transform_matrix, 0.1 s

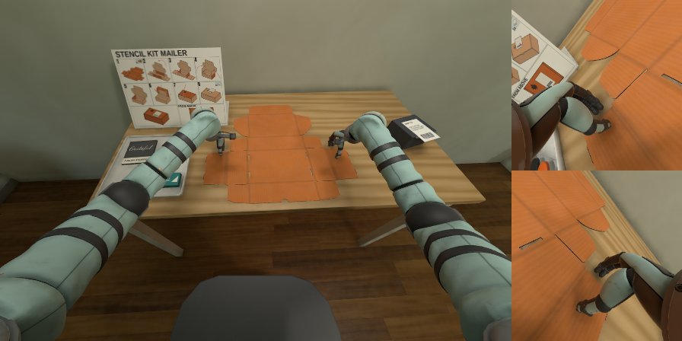R 634 -317 796, -11 -1 -99, 99 5 -11, 60, tips 13 3 104, 18 76 105, 3 76 105. L 632 138 795, -20 -1 -98, -98 -5 20, 20, tips 13 -23 105, 18 -55 105, 4 -55 105. Base. Head 0 46. Camera 148 -1 1336, 58 0 -82, 0 -100 0
right matrix: -0.051 0.993 -0.110 0.634 0.999 0.050 -0.009 -0.317 -0.004 -0.110 -0.994 0.796; gripper: 0.060; thumb: 0.013 0.003 0.104; index: 0.018 0.076 0.105; middle: 0.003 0.076 0.105
left matrix: 0.050 -0.978 -0.201 0.632 -0.999 -0.049 -0.010 0.138 0.000 0.201 -0.980 0.795; gripper: 0.020; thumb: 0.013 -0.023 0.105; index: 0.018 -0.055 0.105; middle: 0.004 -0.055 0.105
base: 0.000 0.000 0.000
head: -0.001 0.803

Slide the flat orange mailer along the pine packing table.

right matrix: -0.052 0.991 -0.122 0.628 0.999 0.051 -0.010 -0.318 -0.003 -0.123 -0.992 0.793; middle: 0.004 0.075 0.105
left matrix: 0.050 -0.977 -0.208 0.626 -0.999 -0.050 -0.007 0.138 -0.003 0.208 -0.978 0.792; gripper: 0.021; index: 0.018 -0.055 0.106
